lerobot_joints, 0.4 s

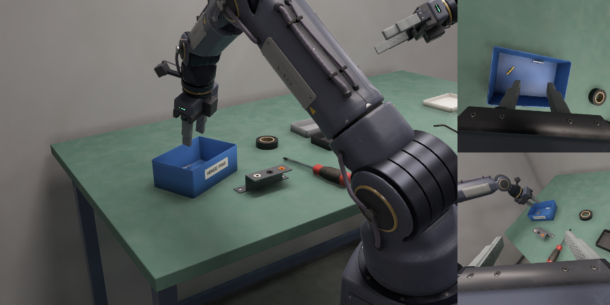R joints 18 -18 -10 123 49 64 103, 356 -222 316, 57 70 -43, 56 -71 -42, 110. L joints -11 46 2 75 -25 45 43, 633 101 120, 33 -12 -94, 28 -93 22, 47. Torso joints 522. Camera -208 749 510, 69 -62 -38, -68 -74 -3
{"right_j1.pos": 18.2, "right_j2.pos": -18.5, "right_j3.pos": -9.5, "right_j4.pos": 123.5, "right_j5.pos": 49.3, "right_j6.pos": 63.9, "right_j7.pos": 103.1, "right_grip.pos": 100, "left_j1.pos": -10.7, "left_j2.pos": 45.7, "left_j3.pos": 2.1, "left_j4.pos": 75.4, "left_j5.pos": -24.7, "left_j6.pos": 44.6, "left_j7.pos": 42.9, "left_grip.pos": 42, "t1.pos": 522.1}

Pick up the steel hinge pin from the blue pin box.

{"right_j1.pos": 18.2, "right_j2.pos": -18.5, "right_j3.pos": -9.6, "right_j4.pos": 123.5, "right_j5.pos": 49.3, "right_j6.pos": 64.0, "right_j7.pos": 103.1, "right_grip.pos": 100, "left_j1.pos": -13.1, "left_j2.pos": 53.2, "left_j3.pos": -0.1, "left_j4.pos": 69.6, "left_j5.pos": -29.1, "left_j6.pos": 42.3, "left_j7.pos": 41.4, "left_grip.pos": 42, "t1.pos": 522.1}
